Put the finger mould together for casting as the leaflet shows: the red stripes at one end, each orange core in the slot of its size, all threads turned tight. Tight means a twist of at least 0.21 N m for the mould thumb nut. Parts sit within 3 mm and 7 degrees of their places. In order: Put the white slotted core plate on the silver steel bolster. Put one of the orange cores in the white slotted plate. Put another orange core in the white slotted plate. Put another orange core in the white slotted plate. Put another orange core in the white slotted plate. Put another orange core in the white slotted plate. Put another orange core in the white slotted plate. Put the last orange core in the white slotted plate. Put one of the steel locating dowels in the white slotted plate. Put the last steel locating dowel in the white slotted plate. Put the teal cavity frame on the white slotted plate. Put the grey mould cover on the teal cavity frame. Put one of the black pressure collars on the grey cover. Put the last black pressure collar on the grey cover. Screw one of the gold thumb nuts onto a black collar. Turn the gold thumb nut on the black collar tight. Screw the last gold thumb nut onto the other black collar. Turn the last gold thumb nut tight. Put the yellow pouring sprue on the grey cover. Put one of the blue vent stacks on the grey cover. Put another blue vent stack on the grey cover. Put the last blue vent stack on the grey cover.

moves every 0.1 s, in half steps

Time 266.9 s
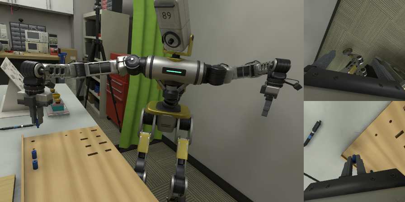C517 R389587417500600500600500505013e402540487 L639560445500600500441500419110e652518515

R464476604500480500500
R465476604499480498500
R465476604499482498500
R462476607500482500500
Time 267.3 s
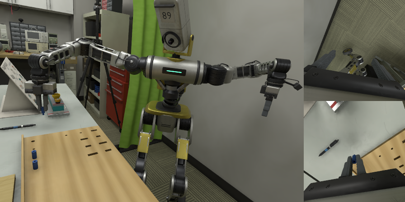C517 R382582439500600500598500519013e404509505 L639560445500600500441500419110e652518515

R462476607500482500500
R464478606502482499500
R464478604502482499500
R464478604502482499500
